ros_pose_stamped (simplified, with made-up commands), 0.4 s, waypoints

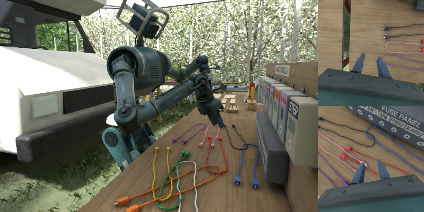R 465 -212 126, 36 34 -87, 69 -72 0, 35. L 377 306 199, 29 -5 -96, -16 -99 1, 35. Base. Camera 530 -1119 368, -33 93 -18, 94 33 -2
right_pose: {position: {x: 0.4650, y: -0.2122, z: 0.1260}, orientation: {x: -0.897, y: -0.361, z: -0.236, w: 0.093}}
right_gripper: {position: 0.0345}
left_pose: {position: {x: 0.3772, y: 0.3059, z: 0.1987}, orientation: {x: 0.986, y: -0.076, z: 0.149, w: 0.015}}
left_gripper: {position: 0.0354}
base: {forward: 0.0000, left: 0.0000, turn_left: 0.000}

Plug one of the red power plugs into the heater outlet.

right_pose: {position: {x: 0.4680, y: -0.1224, z: 0.1109}, orientation: {x: -0.786, y: -0.562, z: -0.211, w: 0.150}}
right_gripper: {position: 0.0285}
left_pose: {position: {x: 0.3412, y: 0.3706, z: 0.2251}, orientation: {x: 0.995, y: -0.009, z: 0.101, w: 0.003}}
left_gripper: {position: 0.0284}
